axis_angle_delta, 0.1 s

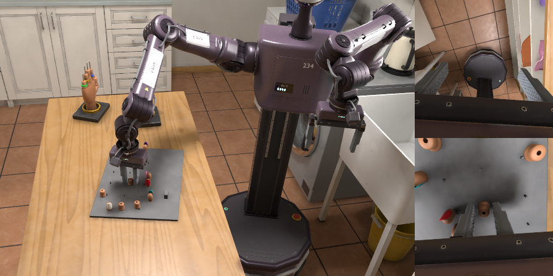R 473 -522 909, -1 1 -100, -8 -100 0, 28. L 538 61 1184, 0 0 -100, 0 -100 0, 110. Base. Camera 1448 -215 1829, -81 -5 -59, -11 99 6

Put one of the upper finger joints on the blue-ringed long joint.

right position: 0.0 0.0 0.0; rotation: -0.52 -0.83 -0.19 0.1; gripper: 0.2
left position: 0.0 0.0 0.0; rotation: -0.74 -0.67 0.12 0.1
base: 0.0 0.0 0.0
